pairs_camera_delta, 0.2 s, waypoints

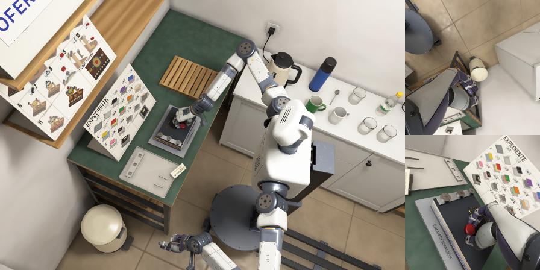R -107 -53 1846, -10 45 89, -99 6 -14, 25, tips 15 26 124, 24 65 125, 7 66 126, -10 40 64, -22 39 58. L -172 473 1481, -96 -7 28, -21 -48 -85, 10, tips 15 -34 124, 24 -59 125, 7 -60 125, -10 -40 66, -21 -39 59. Camera 1703, 10 -45 -89

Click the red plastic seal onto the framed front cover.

R: position x=+1 y=+0 z=+0 grip=-15 thumb thumb_x=+0 thumb_y=+2 thumb_z=+0 index index_x=+0 index_y=-2 index_z=-1 middle middle_x=+0 middle_y=-2 middle_z=-1 ring ring_x=+0 ring_y=+1 ring_z=-1 little little_x=+1 little_y=+1 little_z=-1 | L: position x=+1 y=+0 z=+0 grip=-1 index index_x=+0 index_y=+0 index_z=+0 middle middle_x=+0 middle_y=-1 middle_z=+0 ring ring_x=+0 ring_y=+0 ring_z=+0 little little_x=+0 little_y=+0 little_z=+0
